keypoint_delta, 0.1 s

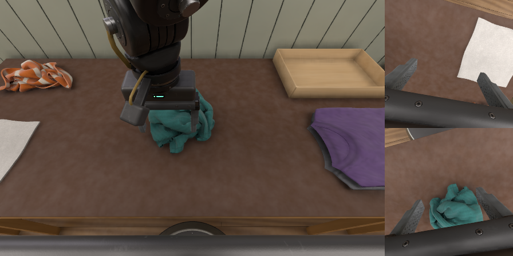R -51 298 220, 0 100 0, -100 0 0, 95. L -462 249 229, 0 100 0, -100 0 0, 110. Base. Head 0 54. Camera 508, 0 81 58, 100 0 0

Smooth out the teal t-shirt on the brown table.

R498537523493501499503499500 L500500500 B500500500 E499500
